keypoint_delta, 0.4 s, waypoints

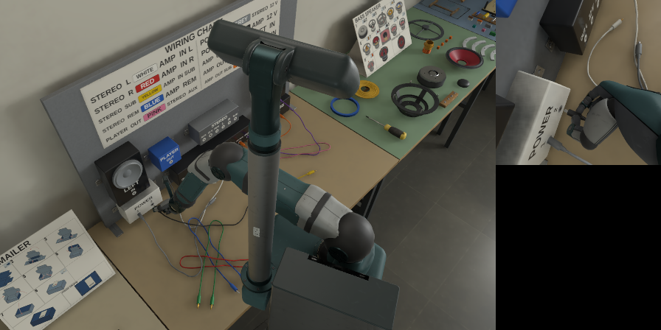R -339 1280 843, -85 52 -3, 43 74 52, 0, tips 20 35 106, 19 56 108, 7 45 63. Base. Camera 1326, 0 77 64, 100 0 0

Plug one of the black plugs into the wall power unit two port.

R494499506502505503498498499t500505498i501495497m500500500 B500500500
